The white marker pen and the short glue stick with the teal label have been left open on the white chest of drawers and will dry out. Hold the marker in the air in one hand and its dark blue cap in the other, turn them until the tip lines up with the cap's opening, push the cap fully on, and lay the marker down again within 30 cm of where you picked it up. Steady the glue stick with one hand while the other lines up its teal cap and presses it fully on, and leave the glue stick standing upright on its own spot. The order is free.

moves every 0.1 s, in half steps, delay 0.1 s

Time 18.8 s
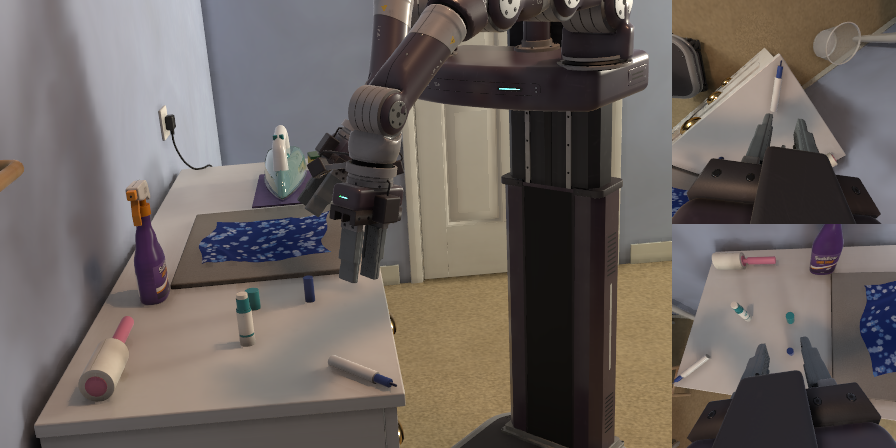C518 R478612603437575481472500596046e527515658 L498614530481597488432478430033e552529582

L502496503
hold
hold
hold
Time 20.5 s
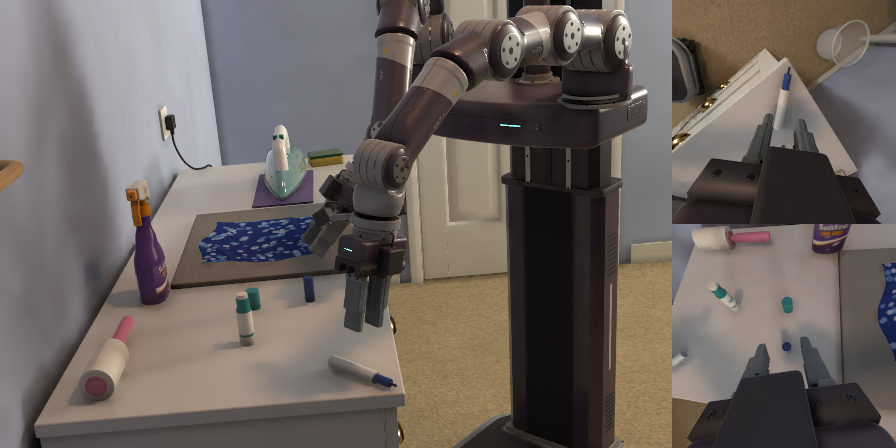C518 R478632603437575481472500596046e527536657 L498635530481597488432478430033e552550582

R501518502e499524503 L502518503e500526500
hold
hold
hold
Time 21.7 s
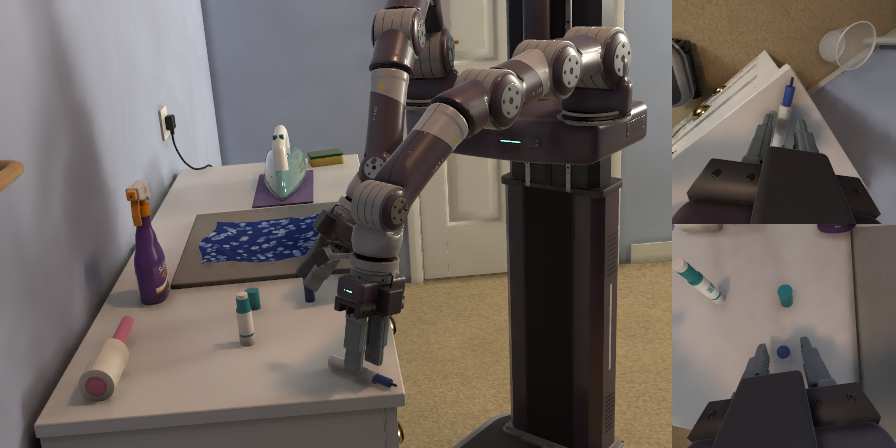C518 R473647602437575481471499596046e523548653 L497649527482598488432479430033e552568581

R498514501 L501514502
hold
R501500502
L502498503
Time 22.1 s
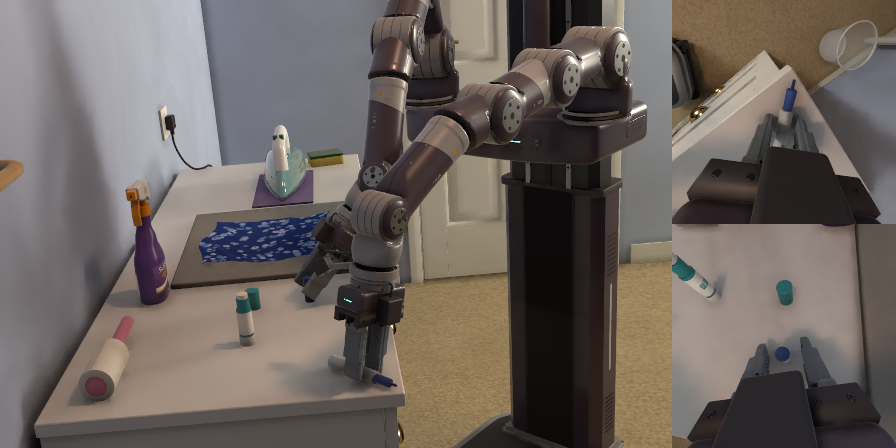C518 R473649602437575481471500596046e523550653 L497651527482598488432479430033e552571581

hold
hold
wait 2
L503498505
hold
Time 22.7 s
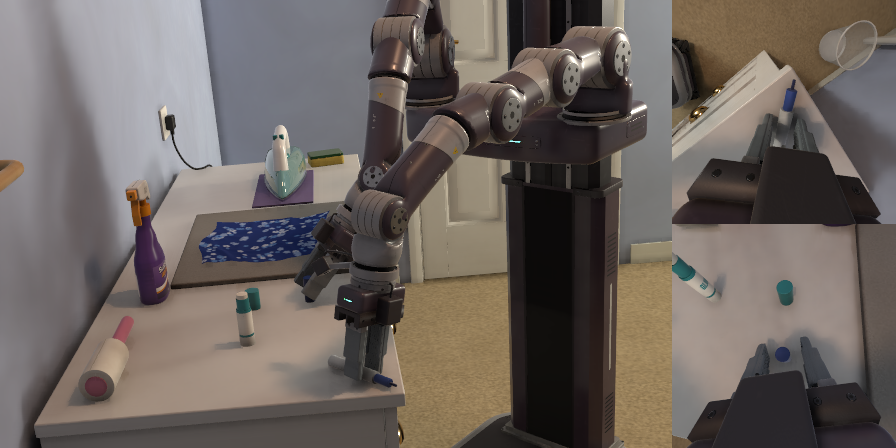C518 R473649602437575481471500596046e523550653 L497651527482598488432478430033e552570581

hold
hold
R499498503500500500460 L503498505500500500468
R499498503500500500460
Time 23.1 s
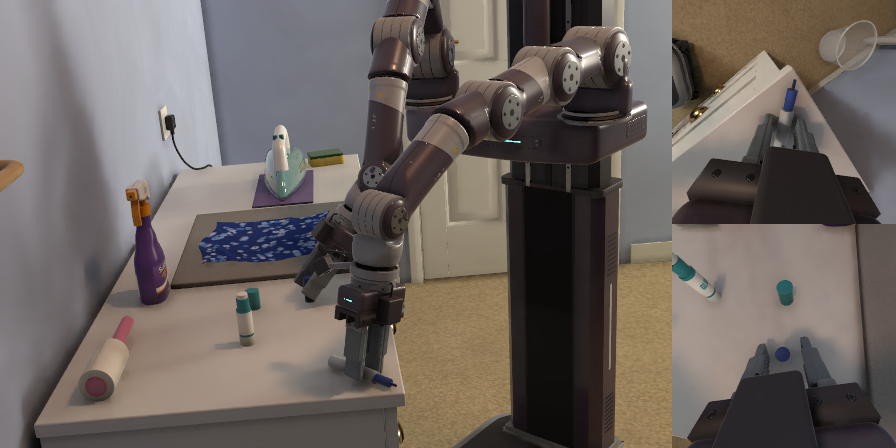C518 R473649602437575481471500596037e523550653 L497651528482598488432479430021e552570581

R501498502500500500462
hold
R501490502 L501482506
R499476503 L501454516498502501500
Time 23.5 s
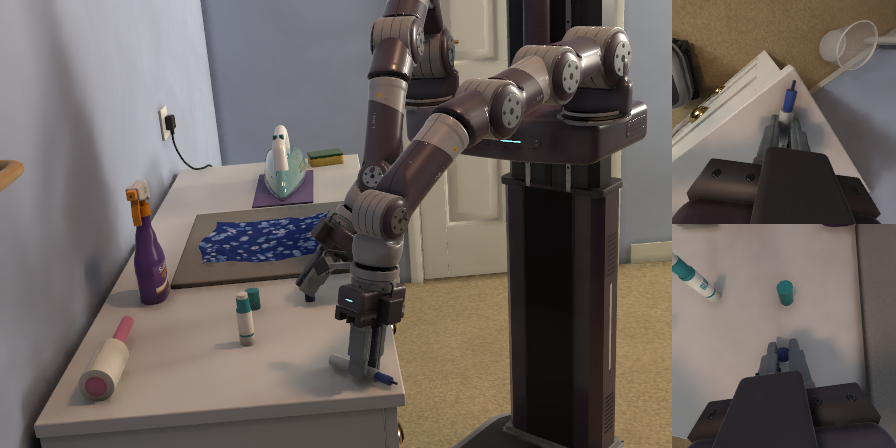C518 R473649602437575481471500596017e523549653 L497650528482598488432478430017e552568581

R498462504499500498500 L499436529496510500500
R494452506498502497500 L501440539493524500500
R491450508497502492500 L500454545493536500500
R489454509499502487500 L498466546493540500500
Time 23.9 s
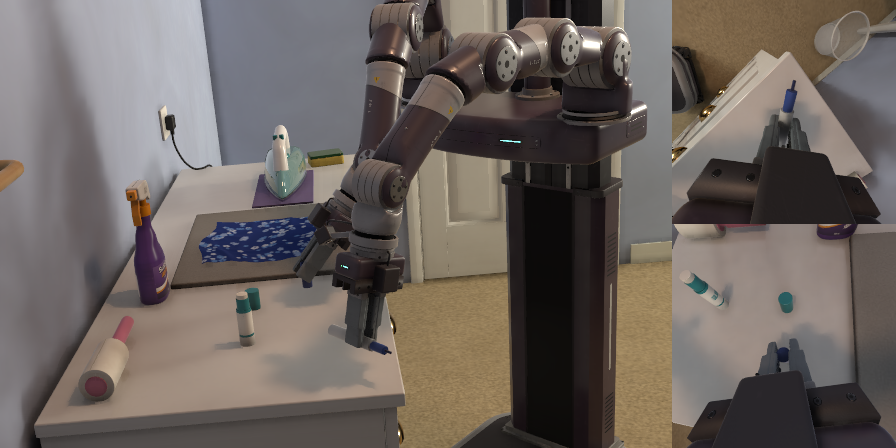C518 R471640603439577480471502596017e522542656 L496639535479597486422475442017e551548584

R489460509499502484500 L498472546491538501500
R488464507498502482500 L498478546490538499500
R489468509498502482500 L496482547490538499500
R489472509498502482500 L497484549491538501500
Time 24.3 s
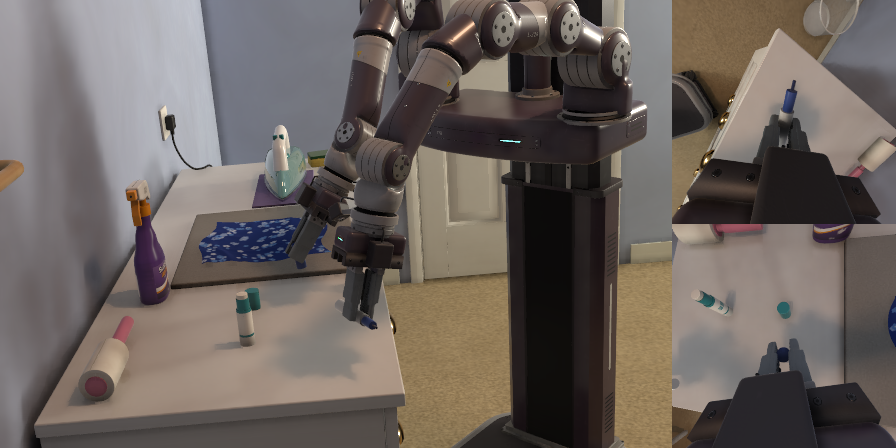C518 R469633604449584480473506596017e518532658 L496634544475596485410471468017e551538589

R489476509498502482500 L497484549489540502500
R489480509498502482500 L497486549491540501500
R490480511498502482500 L499488548491538501500
R492482510497502480500 L496490547491538501500
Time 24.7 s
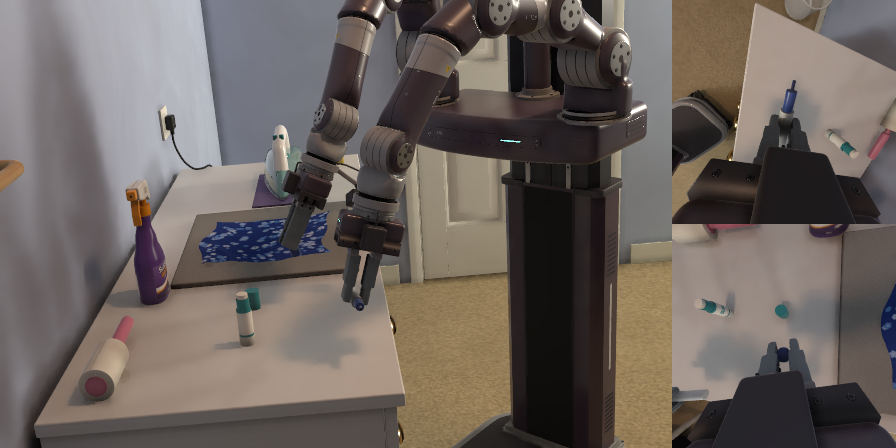C518 R467628606460589479475511596017e513524657 L495632554470594486405469497017e552531594

R492482510497504480500 L497492549490538499500
R491484508498504482500 L499492548490538499500
R491484508498502482500 L496492547489540502500
R492486510498502482500 L496494547489540502500
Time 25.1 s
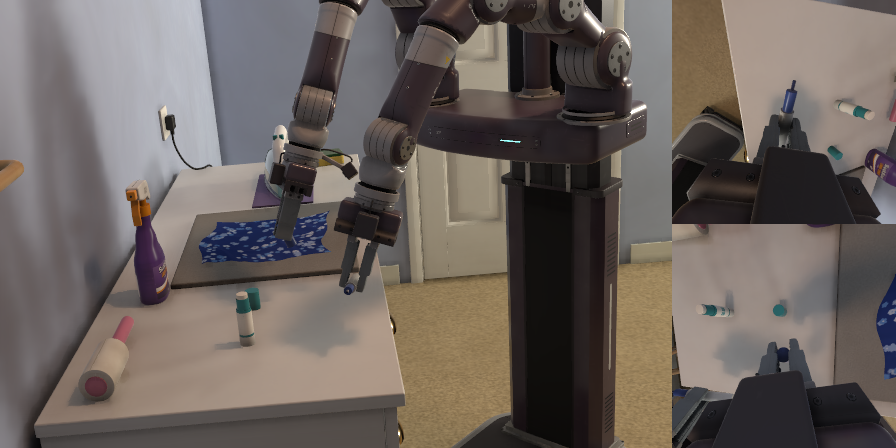C518 R465625607471593479479516597017e506517656 L494631564466593487408470526017e552527599

R492486510497502483500 L497496549491538501500
R494488509497502483500 L499494548491538501500
R495488508498502482500 L499496548491540501500
R494488506498502482500 L498496546489540502500
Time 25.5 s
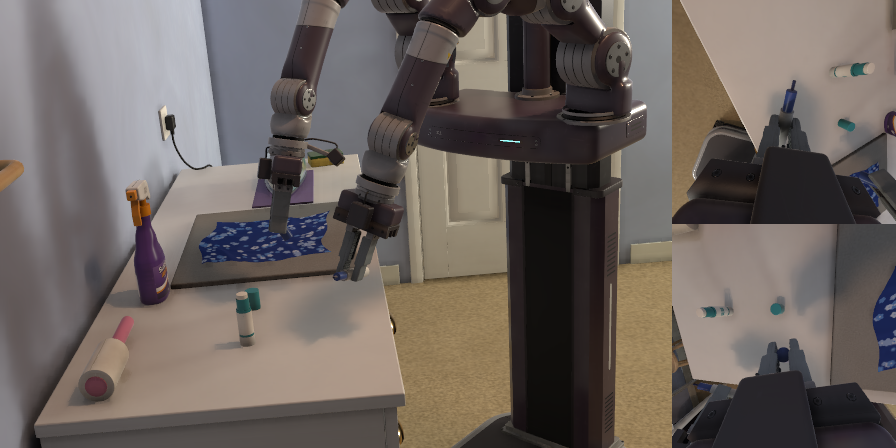C518 R463623609483596478483520597017e502514657 L493630574462592490419472552017e553525603

R496488505496502482500e490504506 L497496544489538502500e499494517
R496488505496502482500e491502508 L498496546490538499500e499496517
R497490507497500480500e489502505 L498498546490540499500e503500520
R495492508498500482500 L498498546491540501500
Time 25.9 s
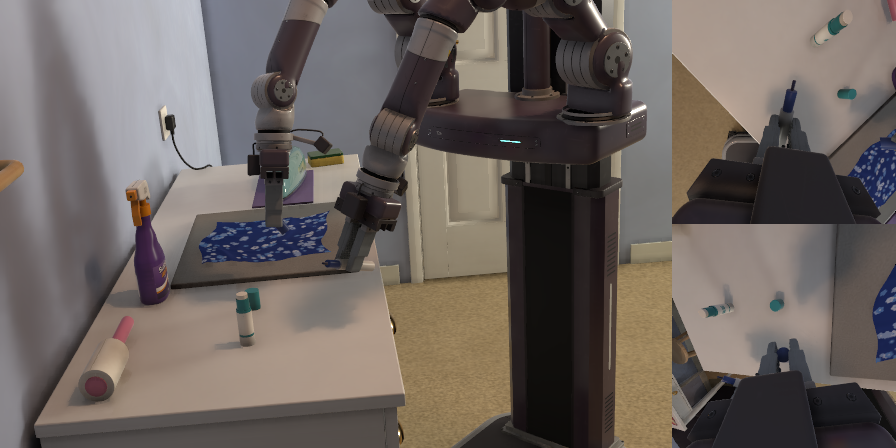C518 R462621610495597476487524596017e498515660 L492630583460591494437477574017e553524608

R496492505497502483500 L497498544491540501500
R499492506497502483500 L499498543489538502500
R499492506498502482500 L498498542489538502500
R501494506497502480500 L498498542489538502500
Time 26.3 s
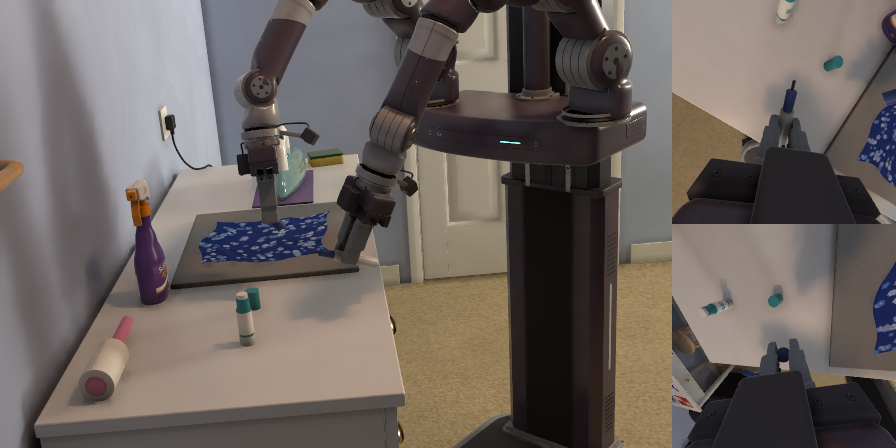C518 R461619611507596474492527596017e494516661 L491630592458591498461483591017e555524612

R500494504497502483500 L497498540491538501500
R503496505497502483500 L498498539491538501500
R505496504498502482500 L497498537491540501500
R508498502497502480500 L496498535489540502500
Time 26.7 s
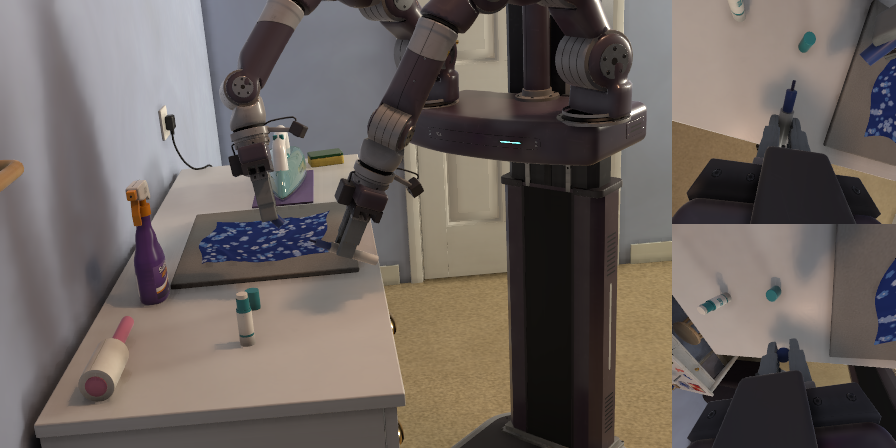C518 R461619612519594472497529596017e490519662 L490630600458591504488490599017e556525616

R510500501497502483500 L499498532491538501500
R513500501498502485500 L497498525491534501500
R514502500498502485500 L496496519491530501500
R515502498498502489500 L497496514494524501500
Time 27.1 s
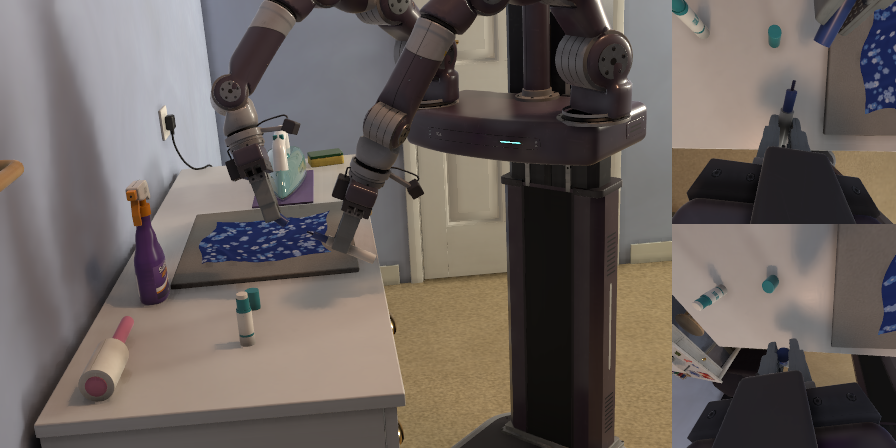C518 R463619612530591470502531595017e487522662 L489630605459591508513497599017e556526618

R513504499499502491500 L500496507496516500500
R511500498 L502498503498510501500
L501498502
R504498500
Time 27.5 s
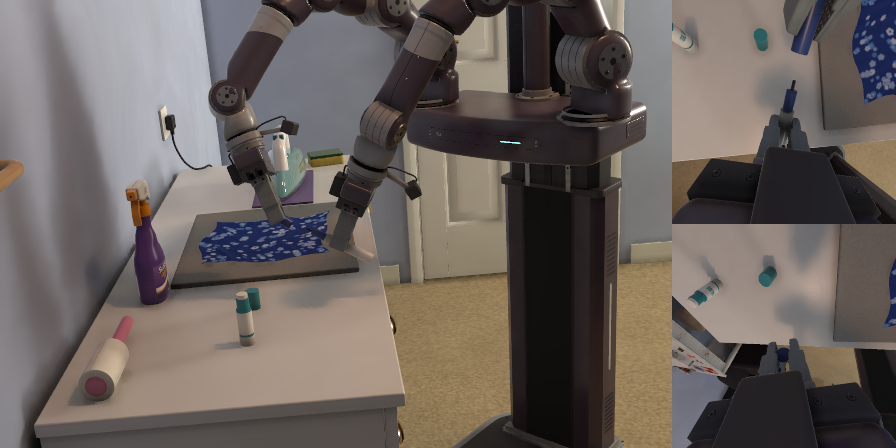C518 R464620611533589469504531595017e487523662 L488629606459591510521499598017e556527618

hold
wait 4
R504498500 L503498498
hold
hold
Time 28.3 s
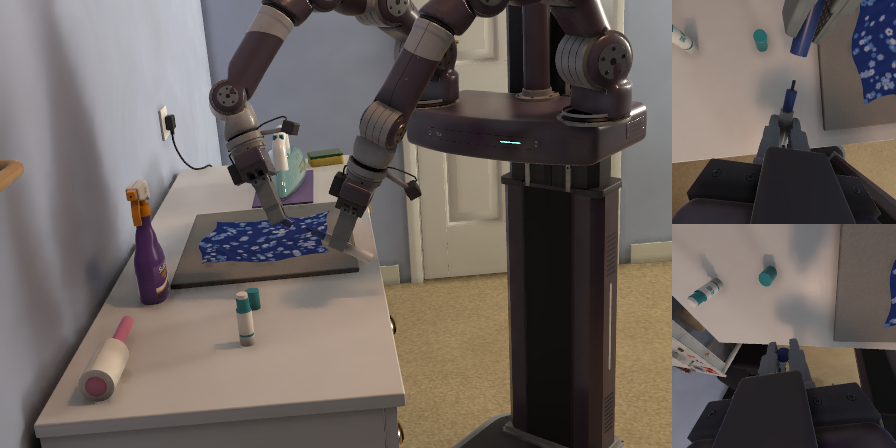C518 R465620611533589469504531595017e487523662 L488629606459591510521499598017e556527618

hold
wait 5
R524504497
R541510493
R541510493
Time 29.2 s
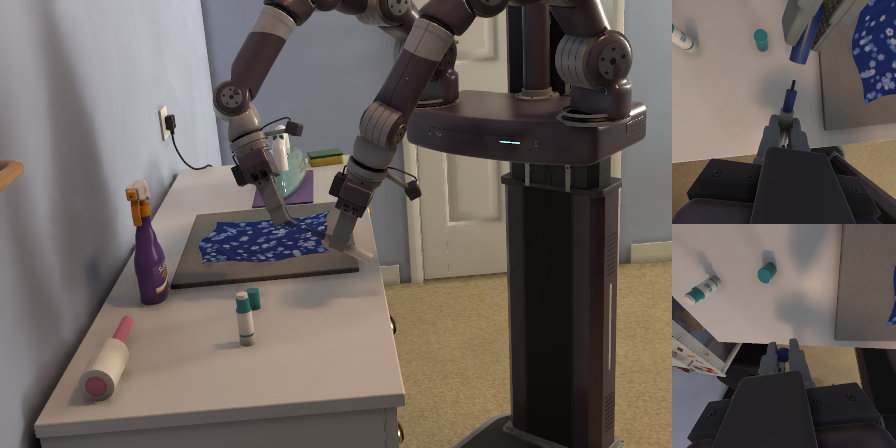C518 R468621610533589469504531595017e489522661 L488629606459591510521499598017e556527618

R528508496
R521508496 L502498499
R518506498
R520508497
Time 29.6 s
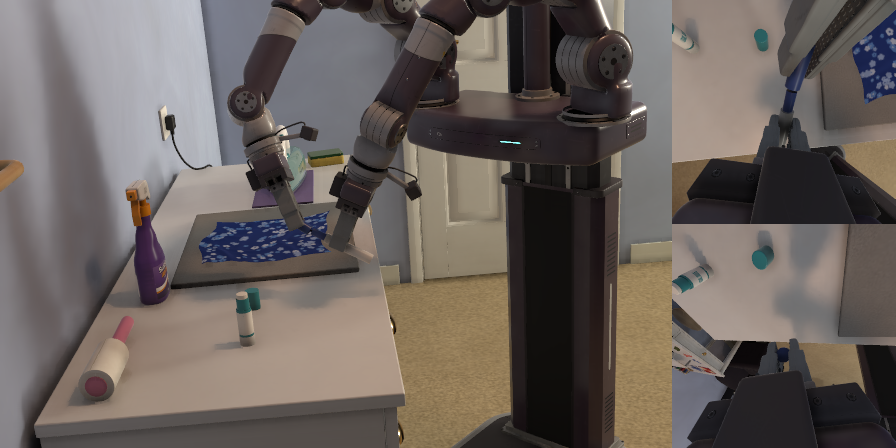C518 R473623610533589469504531595017e490521660 L488629606459591510521499598017e556527618

R522508498
R524510497
R526510496500498500500
R526510496
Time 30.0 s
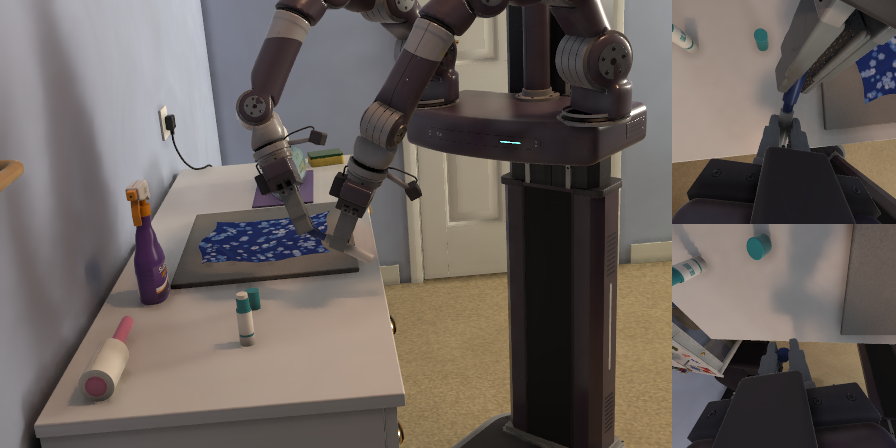C518 R477625609533589469504531595017e492522659 L489630606460591510521499598017e556527618

R526510496
R524508497 L496494500498500501500
R524508497
hold
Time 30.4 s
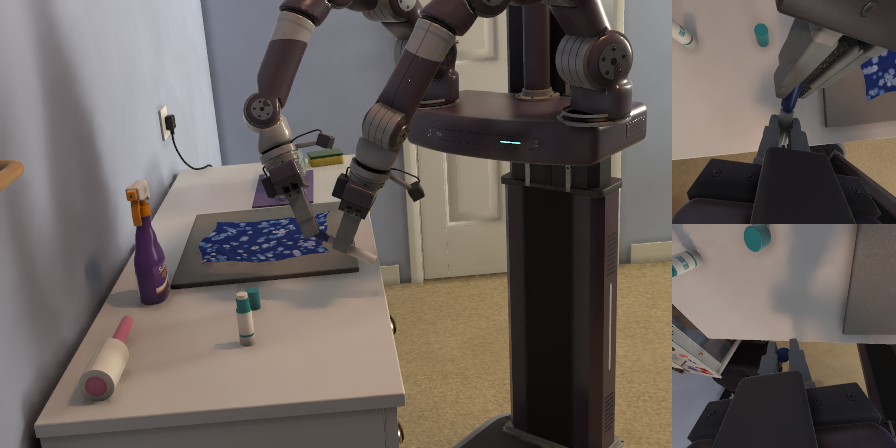C518 R479626608532590470503531595017e493521658 L490630606460591509521499598017e556527618

R514504500
R507500500
R501498502 L492492503
R497496502
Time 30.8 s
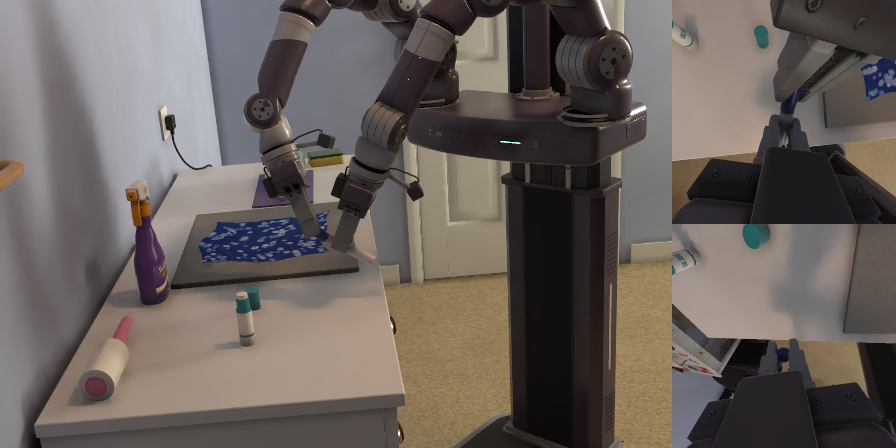C518 R479626608533589470503531595017e493522658 L489630606460591509521500598017e556527618

R495496503
hold
hold
hold
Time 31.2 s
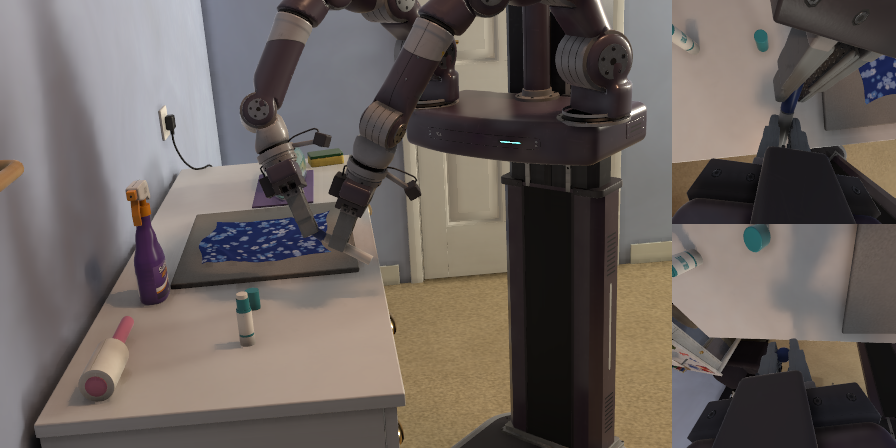C518 R478626608534589470503531595017e492522658 L488629606459591509521500598017e556527618

R498496501500496493500
R492494503500492486500
R482490504501494487500
R473484505
R471480506
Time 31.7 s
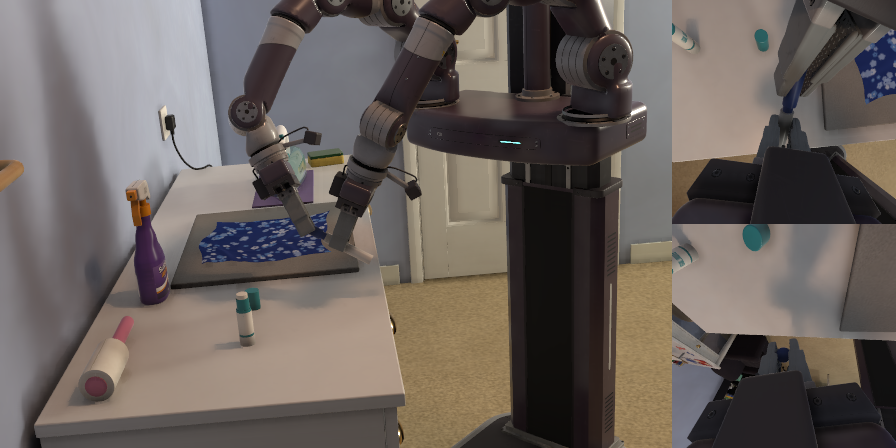C518 R475624609542586472502530595017e488525659 L488629606460591509521500598017e556527618

R472480508
R474482504
R484490505499502503500
hold
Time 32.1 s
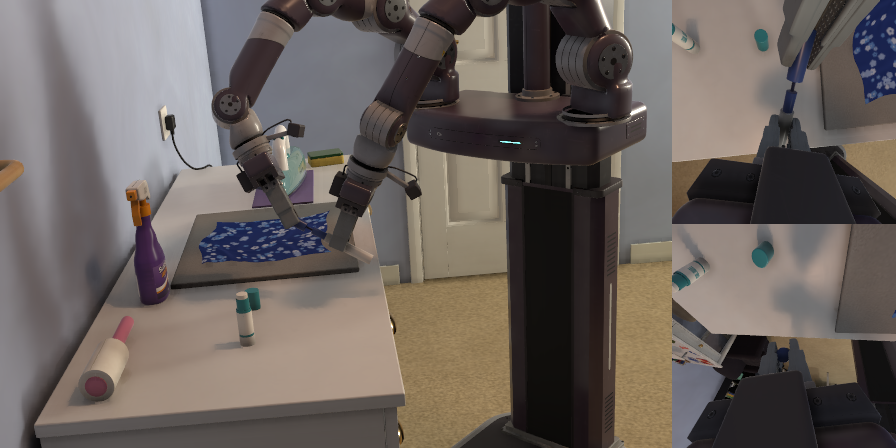C518 R469621610541586471502530595017e485524659 L488629606459591509521500598017e556527618

hold
hold
hold
R511502498499500498500
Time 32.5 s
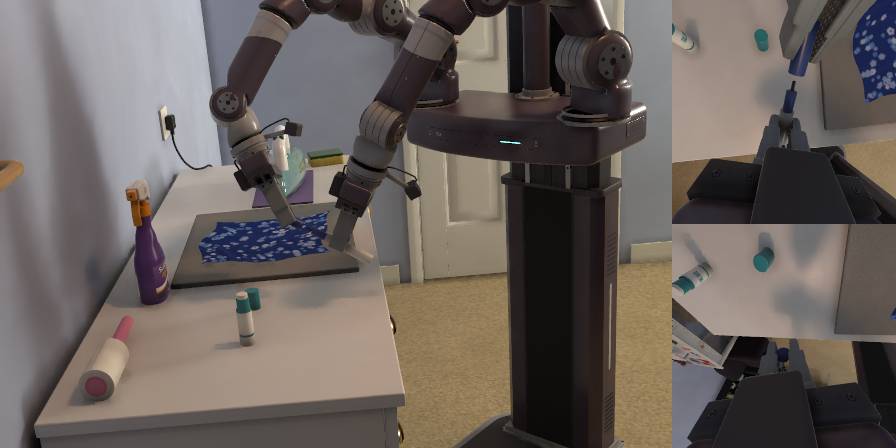C518 R469621610540587471503531595017e485523660 L488629606459591509521500598017e556527618

R518504498500500496500
R522506498
R520506497499500498500
R517506497
